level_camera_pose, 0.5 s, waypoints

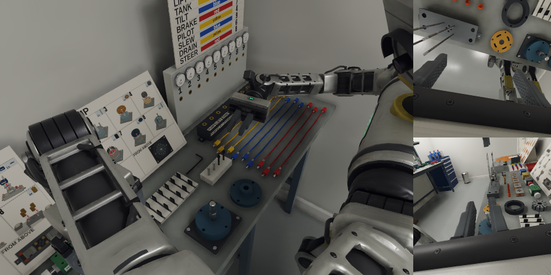R 59 491 579, -46 7 -89, -89 -3 45, 22. L -167 418 233, 0 100 0, 57 0 82, 110. Base. Camera 735, -3 67 74, 100 4 0
R515623395454507411411497545022 L458604308500600500557500582110 B500500500

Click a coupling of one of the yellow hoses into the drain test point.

R513625426412504452455530584022 L458605308
